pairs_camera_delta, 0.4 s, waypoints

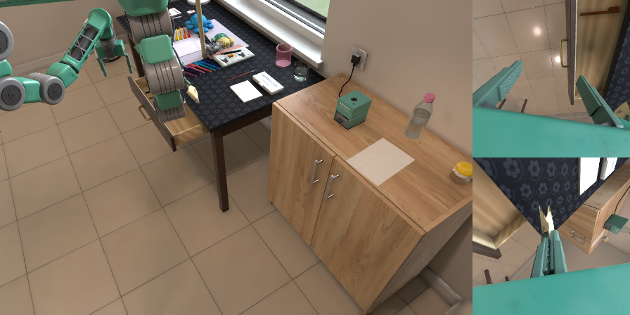R -209 -318 1514, 67 58 46, 72 -66 -21, 2. L -541 -394 1535, 4 68 74, 99 -14 8, 104. Base. Camera 1752, -4 -68 -74

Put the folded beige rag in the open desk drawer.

R: position x=+2 y=-1 z=+0 rotation rx=-0.1 ry=-0.7 rz=-0.7 grip=-2 | L: position x=+2 y=+0 z=+0 rotation rx=+0.0 ry=+0.0 rz=+0.0 | base forward=-2 left=+43 turn_left=+5.8
